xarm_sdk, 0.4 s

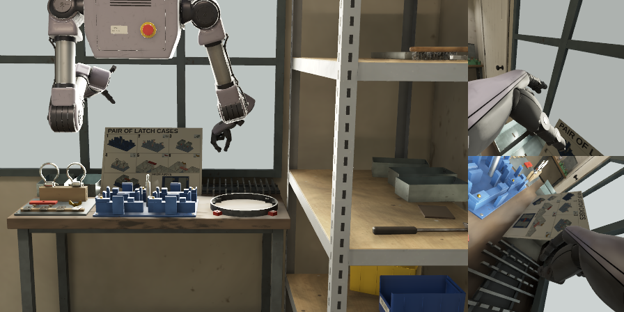R 502 -293 188, 29 -9 -95, 16 99 -4, 10, tips 15 34 124, 22 60 125, 5 60 125, -11 40 66, -27 37 60. L 450 200 405, 75 -24 -61, -46 -86 -22, 96, tips 15 12 123, 26 -105 124, 5 -106 125, -16 -106 122, -40 -102 103. Base. Camera -1863 -237 589, 98 -4 -18, -4 -100 1
right.set_servo_cartesian([502.3, -293.0, 187.6, -177.5, 17.3, 171.7])
right.set_gripper_position(92)
right.move_thumb(15.2, 34.3, 124.3)
right.move_index(21.6, 59.8, 125.2)
right.move_middle(5.0, 59.7, 125.3)
right.move_ring(-11.3, 40.2, 66.3)
right.move_little(-27.0, 37.4, 59.5)
left.set_servo_cartesian([450.1, 199.6, 405.0, -160.1, -49.4, -43.4])
left.set_gripper_position(850)
left.move_thumb(15.0, 12.0, 123.1)
left.move_index(25.9, -105.4, 124.4)
left.move_middle(5.0, -106.2, 125.3)
left.move_ring(-16.1, -106.4, 121.7)
left.move_little(-39.7, -102.0, 103.2)
base.move(0.0, 0.0, 0.0)

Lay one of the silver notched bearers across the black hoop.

right.set_servo_cartesian([521.9, -259.9, 203.6, -182.1, 20.1, 180.6])
right.move_thumb(15.2, 34.1, 124.3)
right.move_index(21.5, 59.1, 125.5)
right.move_middle(5.0, 59.2, 125.3)
right.move_ring(-11.3, 40.2, 66.0)
right.move_little(-27.0, 37.5, 59.8)
left.set_servo_cartesian([450.2, 199.3, 405.0, -160.2, -49.4, -43.4])
base.move(0.0, 0.1, 0.0)
